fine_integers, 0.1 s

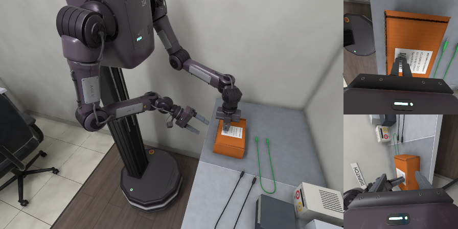R 400 -40 142, 89 -1 -46, -46 0 -89, 80. L 514 46 85, 4 0 -100, 100 0 4, 8. Base. Camera 492 -628 753, -29 69 -66, 94 34 -5
40024,-3969,14174,-15524,15606,-9450,8034,51448,4586,8513,22076,21989,418,797,0,0,0

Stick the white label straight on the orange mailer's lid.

40143,-3976,14125,-15531,15622,-9434,8034,51511,4582,8146,22086,22006,396,889,-3,-1,0
